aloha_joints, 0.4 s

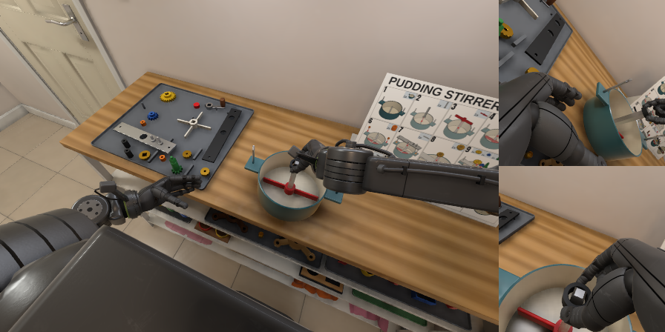R joints 87 25 -104 118 35 -64 119, 467 58 148, 1 43 -90, 100 0 1, 17, tips 13 17 105, 12 57 105, 5 38 55, -8 36 48, -18 34 44. L joints -43 13 37 128 103 -59 30, 299 266 126, 29 -96 -3, -89 -29 36, 81, tips 13 10 103, 18 -89 104, 3 -90 105, -11 -90 102, -24 -88 86. Torso joints 777. Base. Camera 119 31 588, 54 24 -81, 41 -91 0
[-0.757, 0.222, 0.641, 2.239, 1.803, -1.029, 0.530, 1.00, 0.013, 0.010, 0.103, 0.018, -0.089, 0.104, 0.003, -0.090, 0.105, -0.011, -0.090, 0.102, -0.024, -0.088, 0.086, 1.525, 0.436, -1.817, 2.061, 0.617, -1.117, 2.071, 0.21, 0.013, 0.017, 0.105, 0.012, 0.057, 0.105, 0.005, 0.038, 0.055, -0.008, 0.036, 0.048, -0.018, 0.034, 0.044, 0.777, 0.000, 0.000, 0.000]

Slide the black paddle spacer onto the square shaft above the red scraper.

[-0.757, 0.222, 0.641, 2.239, 1.803, -1.028, 0.531, 1.00, 0.013, 0.010, 0.103, 0.018, -0.089, 0.104, 0.003, -0.090, 0.105, -0.011, -0.090, 0.102, -0.024, -0.088, 0.086, 1.424, 0.418, -1.886, 1.993, 0.472, -1.058, 2.122, 0.03, 0.014, 0.024, 0.104, 0.013, 0.050, 0.104, 0.005, 0.038, 0.054, -0.008, 0.036, 0.048, -0.018, 0.034, 0.045, 0.777, 0.000, 0.000, 0.000]
